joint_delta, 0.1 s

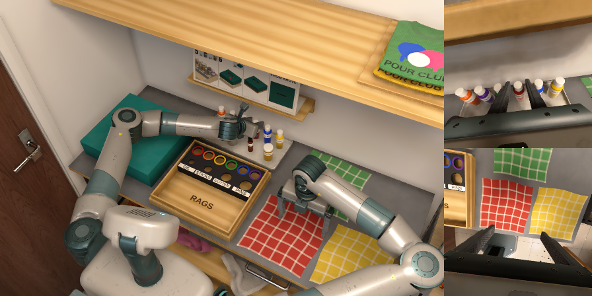R joints 101 48 -82 125 -75 98 -101, 476 -216 195, 0 0 -100, 0 -100 0, 128. L joints 90 29 -103 88 37 -58 81, 865 151 92, 79 0 -62, 0 -100 0, 41. Torso joints 621. Base. Camera -209 -431 1404, 52 37 -77, 51 -86 -7

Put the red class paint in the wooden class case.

L499499500497498502500500 B500500500
